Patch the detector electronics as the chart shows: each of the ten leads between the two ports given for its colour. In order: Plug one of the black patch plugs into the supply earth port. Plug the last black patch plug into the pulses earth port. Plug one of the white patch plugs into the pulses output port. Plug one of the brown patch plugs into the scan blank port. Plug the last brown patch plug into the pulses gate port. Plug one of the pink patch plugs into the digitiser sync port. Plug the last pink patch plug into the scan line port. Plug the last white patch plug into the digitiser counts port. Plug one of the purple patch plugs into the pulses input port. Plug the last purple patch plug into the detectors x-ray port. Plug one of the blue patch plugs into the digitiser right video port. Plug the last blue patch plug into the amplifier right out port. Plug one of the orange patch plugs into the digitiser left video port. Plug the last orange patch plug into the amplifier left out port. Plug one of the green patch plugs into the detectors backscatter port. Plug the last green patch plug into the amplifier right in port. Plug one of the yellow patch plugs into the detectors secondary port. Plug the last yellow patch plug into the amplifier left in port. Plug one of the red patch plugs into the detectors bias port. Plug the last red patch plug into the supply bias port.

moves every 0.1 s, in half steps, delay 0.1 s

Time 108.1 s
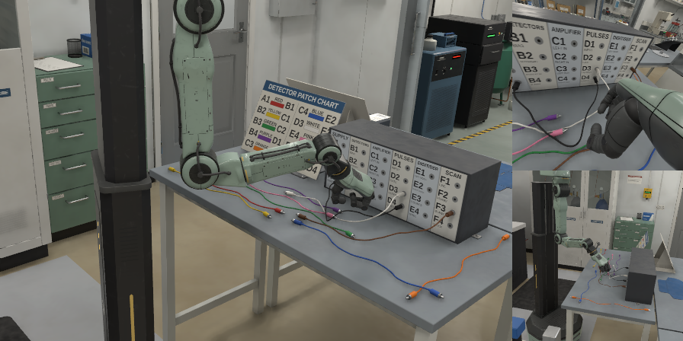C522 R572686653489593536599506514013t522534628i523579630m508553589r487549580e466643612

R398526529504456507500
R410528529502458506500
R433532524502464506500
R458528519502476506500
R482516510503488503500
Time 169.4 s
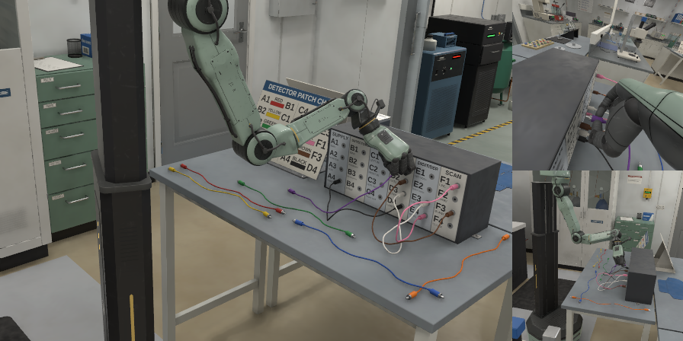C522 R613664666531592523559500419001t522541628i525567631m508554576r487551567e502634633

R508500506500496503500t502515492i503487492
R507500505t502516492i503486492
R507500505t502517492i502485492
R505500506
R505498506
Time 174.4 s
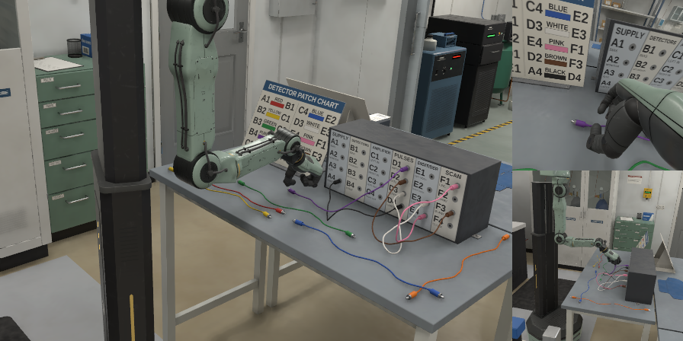C522 R541695709481591536589501545013t522533629i523579631m508553589r487548579e465643611

R489518521500496500500
R486528529501496499500
R484536530501496499500
R487538522
R494534511500498500500
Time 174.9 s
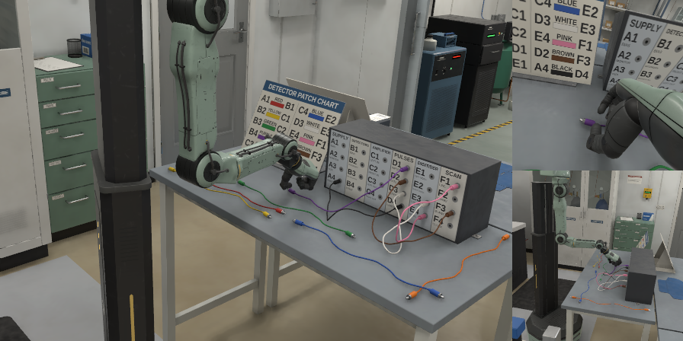C522 R537701715481591536588500548013t522533629i523579631m508553589r487548579e466643613

R498526504
R500518500
hold
R500502500
R500500500
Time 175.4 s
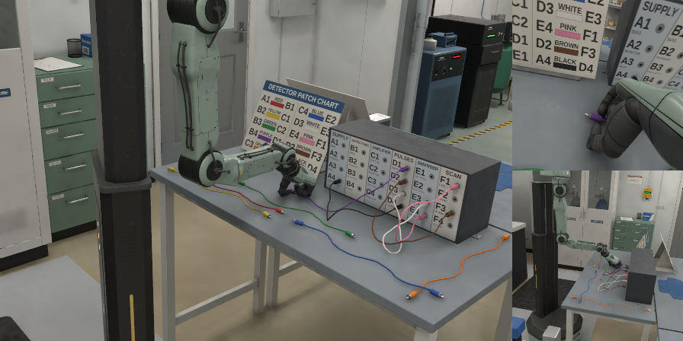C522 R537707716480591536587500548013t522533629i523579631m508553589r487548579e467643614

Rt500503500i500496500
Rt500505500i500495500
Ri501495500
Ri501494500
Ri501494500
Rt500501500i500494500
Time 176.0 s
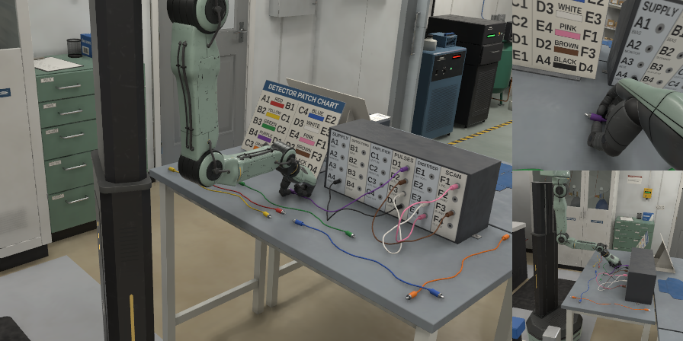C522 R537707717480591536588500548006t522538629i524573631m508553589r487548579e467643614

Rt500502500i500494500
Rt500503500i500497500
Rt500501499i500498498
Rt501504497i501496496m500500497r500500497
Rt501507496i501493495m500500496r500500496
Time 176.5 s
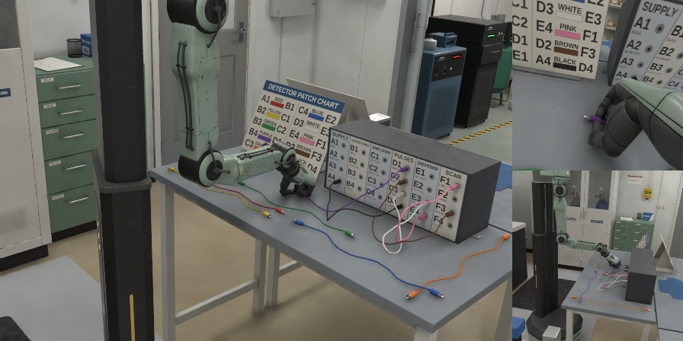C522 R537707716480591536588500548002t522539629i524568632m508553589r487548579e467643614

hold
Rt501508497i501492497m500500496r500500497
Rm500500496r500500497
Rm500500496r500500497
Rm500500496r500501497
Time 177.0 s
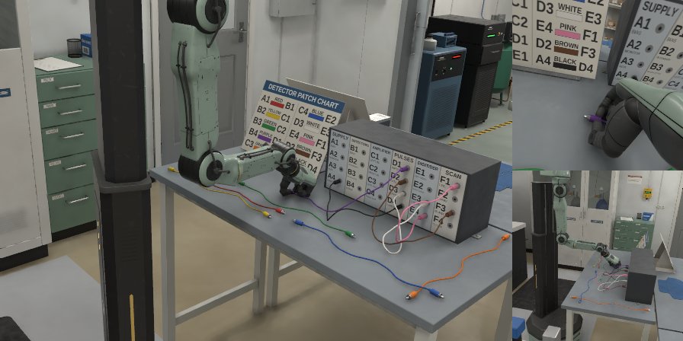C522 R537707716480591536588500548001t522540628i525566630m508553583r487549574e467643614

Rm500500496r500501497
R500488500
R501466499m500500497r500501497
R507440493499504501500
R519416486497510503500m500501498r500501498
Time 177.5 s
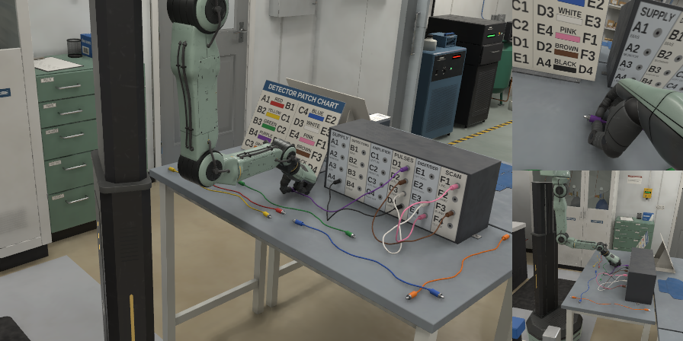C522 R537704716480591536588500548001t522540628i525566630m508553578r487550570e467643614

R538412474496520504500
R559426461494532508500
R574450453494544514500
R579472451493552517500
R578490452492558518500
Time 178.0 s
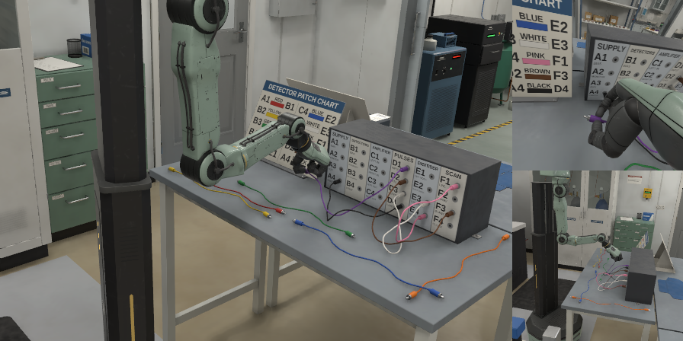C522 R549684708483591537597507525001t522540628i525566630m508554576r487551568e469643616

R575504458493562519500
R567514464496564520500
R563520468499564520500
R557526476503566521500
R552532483504566520500
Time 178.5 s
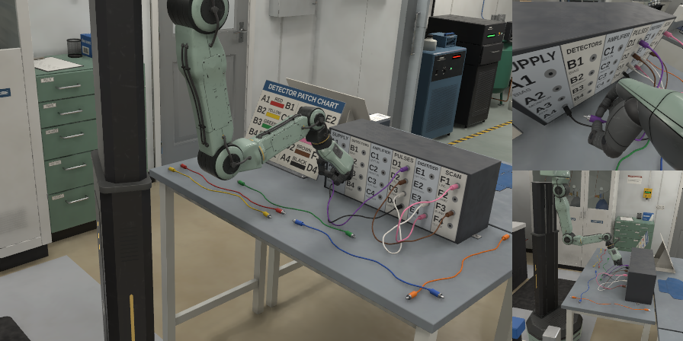C522 R569685697489590543591527468001t522540628i525566630m508554576r487551568e480641625

R544536493506562519500
R538538501506556516500
R531534507506544510500
R523524511505528506500
R514514509503514503500
